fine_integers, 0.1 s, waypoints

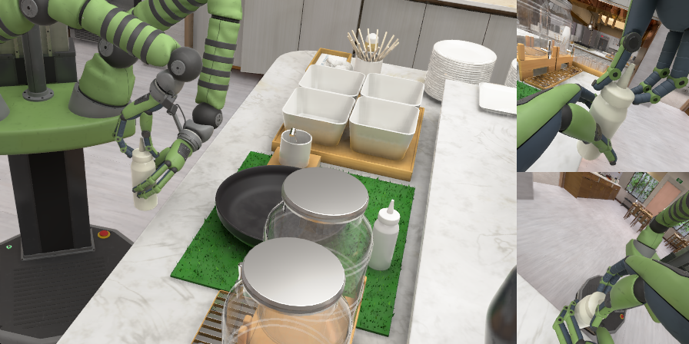R 475 233 219, 1 4 -100, -39 -92 -4, 44, tips 13 10 146, 24 69 144, 7 70 144. L 468 225 122, -1 -78 -62, -99 9 -10, 58, tips 11 -3 147, 24 -74 145, 6 -78 146. Camera 1776 45 1013, -79 30 -54, 31 95 7
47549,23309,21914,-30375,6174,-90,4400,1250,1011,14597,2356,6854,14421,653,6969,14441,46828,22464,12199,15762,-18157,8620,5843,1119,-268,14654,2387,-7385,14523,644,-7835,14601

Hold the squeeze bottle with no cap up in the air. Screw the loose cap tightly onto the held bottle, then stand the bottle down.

47551,23297,22114,-30453,5904,26,4524,1202,866,14590,2358,7025,14437,647,7142,14457,46909,22619,12316,15987,-17933,8742,4383,2176,-2587,14896,2070,-5267,13864,586,-6674,14250
